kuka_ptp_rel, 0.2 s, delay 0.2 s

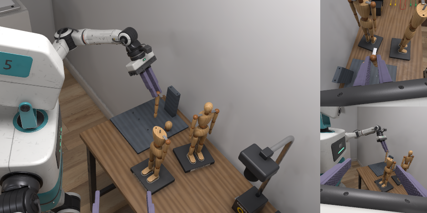R joints 19 68 22 105 -31 90 -43, 335 -264 444, 6 98 -21, 100 -6 -3, 128. L joints 73 74 -51 107 -80 74 -10, 513 295 283, 46 -43 -77, -68 -73 1, 18. Torso joints 322. Base. Camera 270 -758 1346, 17 67 -73, 99 -13 11

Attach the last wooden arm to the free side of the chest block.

L: PTP_REL {A1 4.38, A2 -7.06, A3 -0.38, A4 3.91, A5 -3.21, A6 4.04, A7 10.98}
L: GRIP(15.0)
